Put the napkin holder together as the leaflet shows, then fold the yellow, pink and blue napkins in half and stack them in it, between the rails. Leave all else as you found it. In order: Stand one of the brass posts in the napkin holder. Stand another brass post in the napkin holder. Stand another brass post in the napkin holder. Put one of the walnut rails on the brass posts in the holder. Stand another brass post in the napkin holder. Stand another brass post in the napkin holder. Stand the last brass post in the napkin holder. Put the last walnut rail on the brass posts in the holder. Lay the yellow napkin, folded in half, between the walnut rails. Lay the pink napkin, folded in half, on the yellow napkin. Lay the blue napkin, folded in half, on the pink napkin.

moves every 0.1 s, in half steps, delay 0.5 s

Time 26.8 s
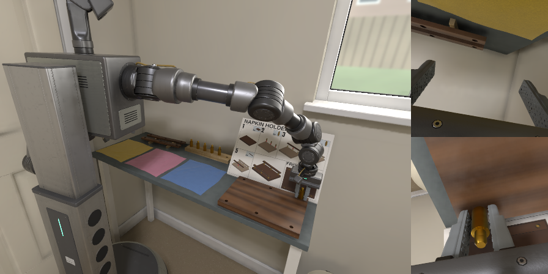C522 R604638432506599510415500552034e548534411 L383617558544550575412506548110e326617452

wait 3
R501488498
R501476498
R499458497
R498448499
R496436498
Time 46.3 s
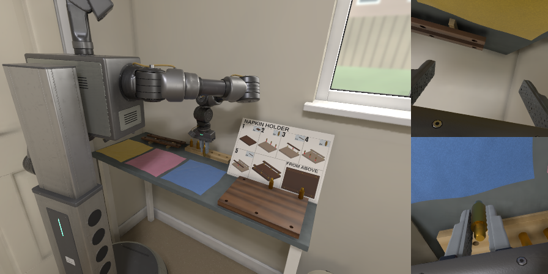C522 R505626504506599510415500552018e546535464 L383617558544550575412506548110e326618453

R577498430
R578498432
R578498437
R578498441
R578500450
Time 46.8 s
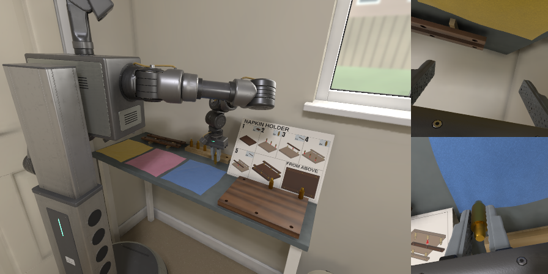C522 R519626486506599510415500552018e551534439 L383617558544550575412506548110e326618453

R577502458
R561508473
R542516484
R520520494
R506516501
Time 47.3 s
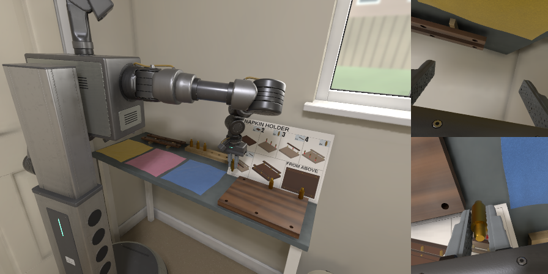C522 R541626469506599510415500552018e547531408 L383617558544550575412506548110e326618453

hold
R499502502
hold
hold
hold
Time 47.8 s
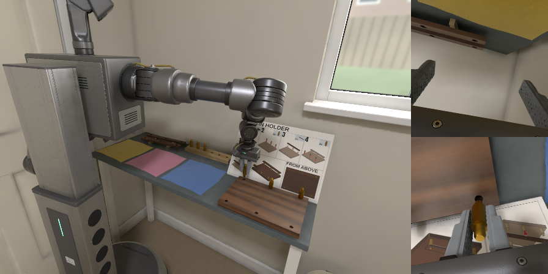C522 R551629465506599510415500552018e546530404 L383617558544550575412506548110e326618453

R500500500
R500506500
R500510500
R499512502
R499510502
R500510500
R498510499
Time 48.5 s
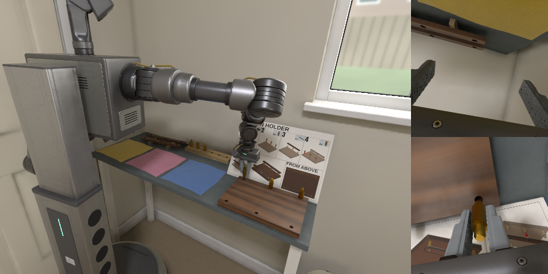C522 R551630465506599510415500552018e546530405 L383617558544550575412506548110e326618453

R498512499
R498512499
R500516500
R500518500
R498520499
